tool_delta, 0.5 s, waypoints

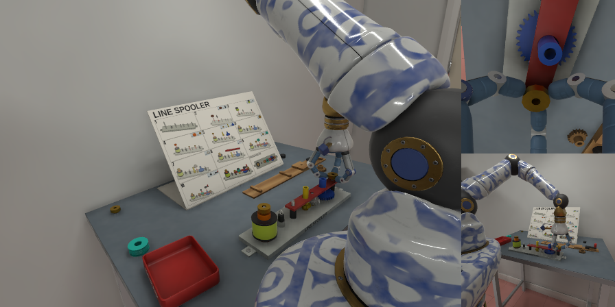R 259 335 649, -1 100 0, -39 -1 92, 27, tips 0 -23 132, 18 10 131, -17 11 132. Base. Camera 1185, -3 35 94, 100 8 0

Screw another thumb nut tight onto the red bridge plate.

R500500499500500453499t500501500i500499500m502499500 B500500500
